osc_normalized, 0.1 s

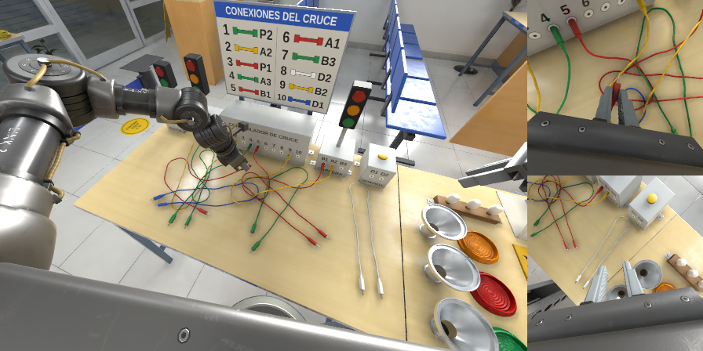R 442 -374 297, 30 30 -91, 71 -71 0, 26. L 575 153 90, 27 -32 -91, -76 -65 1, 12. Base. Camera 125 13 619, 62 10 -78, 16 -99 0

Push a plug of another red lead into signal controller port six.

[0.000, 0.000, 0.000, 0.000, 0.000, 0.000, 0.53, 0.085, -0.047, -0.002, -0.005, -0.008, 0.245, 1.00, 0.000, 0.000, 0.000]
